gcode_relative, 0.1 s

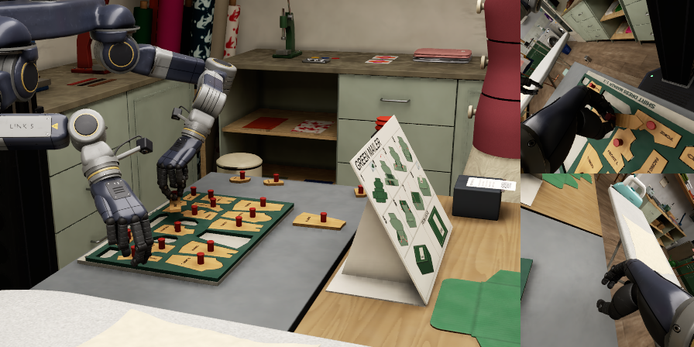R 462 -378 112, 0 0 -100, 87 -50 0, 30, tips 15 24 124, 24 69 125, 6 69 125, -10 40 66, -22 39 60. L 320 56 76, 4 3 -100, 44 90 4, 7, tips 15 -36 124, 23 -60 126, 6 -56 126, -10 -41 63, -21 -39 57. Base. Camera 1099 -1389 612, -35 89 -29, 93 36 -1

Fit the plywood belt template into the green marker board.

T1 G91 G1 X0.0 Y0.0 Z0.0 A0.0 B0.0 C0.0 S30.4
T2 G91 G1 X-9.5 Y-15.8 Z-2.8 A1.3 B-0.7 C-7.9 S0.0
